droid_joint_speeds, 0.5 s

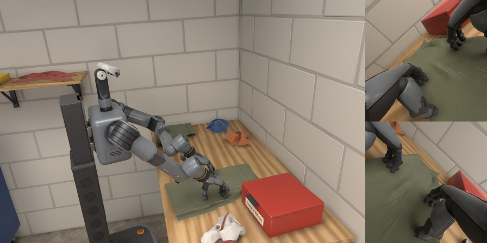R joints 42 123 -88 131 26 -14 79, 427 -437 22, 0 0 -100, 100 -3 0, 65, tips 16 6 123, 27 87 125, 6 87 124, -16 87 121. L joints 69 -1 -78 86 29 -84 83, 451 -266 23, -1 0 -100, -95 32 1, 64, tips 17 -7 124, 27 -87 125, 6 -87 125, -16 -87 121. Torso joints 567. Base. Camera -80 -1425 844, 33 87 -37, 92 -38 -6

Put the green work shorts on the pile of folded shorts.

[-0.01, -0.03, 0.00, -0.02, 0.01, 0.00, -0.01, 0.33, 0.000, 0.000, 0.000, 0.000, 0.000, 0.000, 0.000, 0.000, 0.000, 0.000, 0.000, 0.000, 0.02, 0.01, -0.04, -0.01, 0.02, 0.03, 0.03, 0.34, 0.000, 0.000, 0.000, 0.000, 0.000, 0.000, 0.000, 0.000, 0.000, 0.000, 0.000, 0.000, -0.002, 0.000, 0.000, 0.000]
